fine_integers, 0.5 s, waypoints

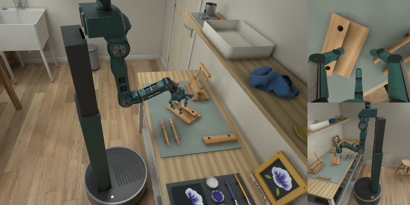R 465 -67 99, 17 -16 -97, -97 -19 -14, 70, tips 0 -50 153, 35 20 153, -35 20 153. Base. Camera -144 -913 1035, 33 68 -66, 92 -39 6
46470,-6747,9860,23874,-19930,3704,7040,0,-4957,15254,3532,2039,15251,-3477,2007,15279,0,0,0

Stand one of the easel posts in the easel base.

39910,-10468,9647,23164,-22074,3228,5780,0,-3946,15246,3297,1917,15239,-3299,1939,15267,0,0,-6
